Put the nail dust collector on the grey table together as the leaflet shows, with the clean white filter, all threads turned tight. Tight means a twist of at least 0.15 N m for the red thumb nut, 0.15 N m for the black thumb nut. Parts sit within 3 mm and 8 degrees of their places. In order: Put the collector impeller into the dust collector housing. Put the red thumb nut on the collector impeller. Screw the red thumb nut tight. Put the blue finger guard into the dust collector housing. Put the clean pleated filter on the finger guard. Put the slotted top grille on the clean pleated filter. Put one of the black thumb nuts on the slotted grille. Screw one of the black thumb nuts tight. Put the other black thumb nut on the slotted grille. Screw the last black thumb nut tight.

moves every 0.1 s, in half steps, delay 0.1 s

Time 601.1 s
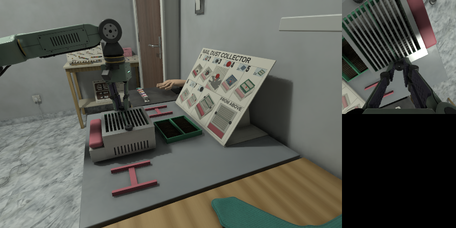C526 R452565406500600500407500536020e369519373

R500502500501574502500
R500502500500530500500
hold
hold
R500502500500498500510
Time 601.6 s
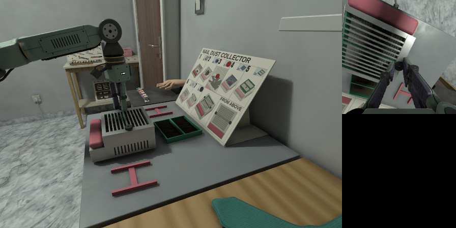C526 R452565406500600500431500572020e369521373

R500502500500498500509
hold
hold
R500498500500492500500
R500498500500452500500
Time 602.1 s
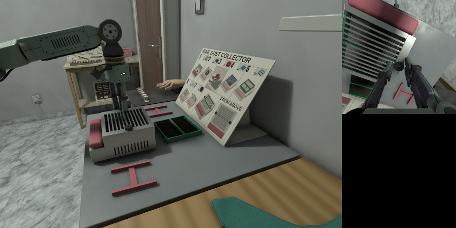C526 R452565406500600500430500572029e369521373

R500500500500408500500
R501500502500384500500
R501500502500380500500
R500500500500382500500
R498500501500380500500
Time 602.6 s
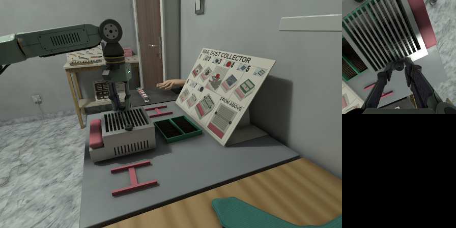C526 R452565406500600500402500482029e369515372

R498500501500380500500
R500500500500382500500
R500500500500382500500
R500498500502378499500
R500498500502380499500e498488494
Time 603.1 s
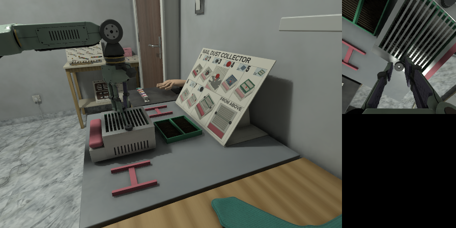C526 R452565406499600500462500408029e370507369

R500500500499382498500
R500502500499380498500e499498498
R498500501500382500500e498502501
R500500500500380500500e500498500
R500500500500382500500e498504501
